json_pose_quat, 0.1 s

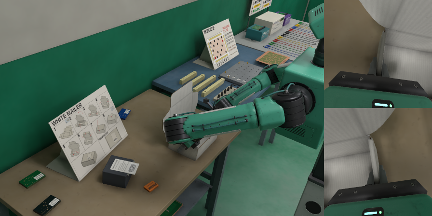R 550 -124 26, 46 2 -89, 4 -100 0, 8. L 540 120 30, 50 2 -87, 4 -100 0, 9. Base. Camera -146 1413 1152, 46 -72 -52, -81 -58 9
{"right": {"position": [0.550, -0.124, 0.026], "rotation": [0.004, -0.972, -0.019, -0.235], "gripper": 0.008}, "left": {"position": [0.540, 0.120, 0.030], "rotation": [0.007, -0.966, -0.021, -0.258], "gripper": 0.009}, "base": [0.000, 0.000, 0.000]}

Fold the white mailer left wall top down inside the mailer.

{"right": {"position": [0.551, -0.125, 0.017], "rotation": [0.001, -0.968, -0.017, -0.249], "gripper": 0.001}, "left": {"position": [0.540, 0.121, 0.010], "rotation": [0.006, -0.967, -0.019, -0.253], "gripper": 0.006}}
